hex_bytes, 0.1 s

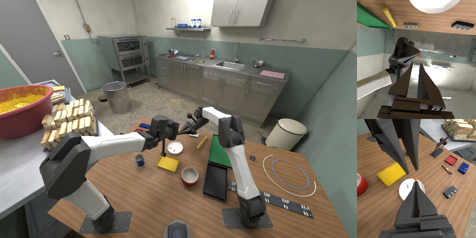R 6 530 529, -82 50 -27, -46 -29 84, 2. L -14 502 503, 52 36 77, -82 -5 58, 18. Camera 1508, 0 62 79, 100 0 0

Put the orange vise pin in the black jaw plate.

800800800800800800FFF8028128287F57EA7FAC36
